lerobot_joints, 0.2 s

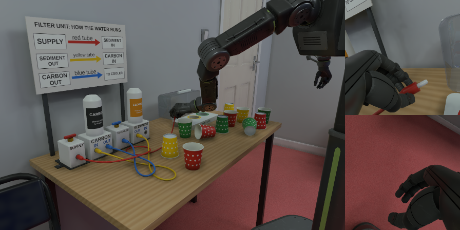R joints 20 87 -47 123 62 -77 132, 344 -382 205, 0 42 -91, 0 -91 -42, 24, tips 13 21 105, 20 58 105, 5 58 105, -8 34 56, -18 32 50. L joints 36 57 -89 82 -20 -68 163, 496 454 77, 60 15 -79, -32 -86 -40, 9, tips 13 -27 105, 21 -49 106, 5 -49 105, -8 -36 47, -18 -35 43. Torso joints 837. Base. Camera -587 967 418, 88 -40 -27, -42 -91 1
{"right_j1.pos": 20.3, "right_j2.pos": 86.7, "right_j3.pos": -47.5, "right_j4.pos": 123.5, "right_j5.pos": 62.0, "right_j6.pos": -77.1, "right_j7.pos": 131.7, "right_grip.pos": 30, "right_thumb_x.pos": 12.7, "right_thumb_y.pos": 21.0, "right_thumb_z.pos": 104.7, "right_index_x.pos": 19.6, "right_index_y.pos": 58.0, "right_index_z.pos": 105.2, "right_middle_x.pos": 5.0, "right_middle_y.pos": 57.7, "right_middle_z.pos": 105.0, "right_ring_x.pos": -8.1, "right_ring_y.pos": 34.2, "right_ring_z.pos": 55.6, "right_little_x.pos": -17.9, "right_little_y.pos": 32.5, "right_little_z.pos": 50.3, "left_j1.pos": 35.6, "left_j2.pos": 56.8, "left_j3.pos": -88.5, "left_j4.pos": 82.5, "left_j5.pos": -19.9, "left_j6.pos": -68.4, "left_j7.pos": 162.6, "left_grip.pos": 11, "left_thumb_x.pos": 12.8, "left_thumb_y.pos": -27.2, "left_thumb_z.pos": 104.7, "left_index_x.pos": 20.7, "left_index_y.pos": -48.6, "left_index_z.pos": 105.9, "left_middle_x.pos": 4.6, "left_middle_y.pos": -49.1, "left_middle_z.pos": 104.8, "left_ring_x.pos": -8.2, "left_ring_y.pos": -35.7, "left_ring_z.pos": 47.1, "left_little_x.pos": -18.3, "left_little_y.pos": -34.8, "left_little_z.pos": 42.6, "t1.pos": 837.0, "forward.pos": 0.0, "left.pos": 0.0, "turn_left.pos": 0.0}

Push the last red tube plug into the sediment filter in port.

{"right_j1.pos": 20.3, "right_j2.pos": 86.7, "right_j3.pos": -47.5, "right_j4.pos": 123.4, "right_j5.pos": 62.0, "right_j6.pos": -77.1, "right_j7.pos": 131.7, "right_grip.pos": 30, "right_thumb_x.pos": 13.0, "right_thumb_y.pos": 20.2, "right_thumb_z.pos": 104.1, "right_index_x.pos": 19.6, "right_index_y.pos": 58.0, "right_index_z.pos": 105.2, "right_middle_x.pos": 5.0, "right_middle_y.pos": 57.6, "right_middle_z.pos": 105.1, "right_ring_x.pos": -8.1, "right_ring_y.pos": 34.2, "right_ring_z.pos": 55.6, "right_little_x.pos": -17.8, "right_little_y.pos": 32.5, "right_little_z.pos": 50.4, "left_j1.pos": 41.5, "left_j2.pos": 62.9, "left_j3.pos": -86.0, "left_j4.pos": 90.2, "left_j5.pos": -1.8, "left_j6.pos": -63.5, "left_j7.pos": 144.2, "left_grip.pos": 0, "left_thumb_x.pos": 15.8, "left_thumb_y.pos": -49.2, "left_thumb_z.pos": 96.7, "left_index_x.pos": 17.7, "left_index_y.pos": -34.6, "left_index_z.pos": 100.9, "left_middle_x.pos": 4.6, "left_middle_y.pos": -40.1, "left_middle_z.pos": 100.8, "left_ring_x.pos": -8.4, "left_ring_y.pos": -35.0, "left_ring_z.pos": 47.0, "left_little_x.pos": -18.0, "left_little_y.pos": -34.8, "left_little_z.pos": 42.5, "t1.pos": 837.1, "forward.pos": -0.1, "left.pos": -0.2, "turn_left.pos": 0.0}
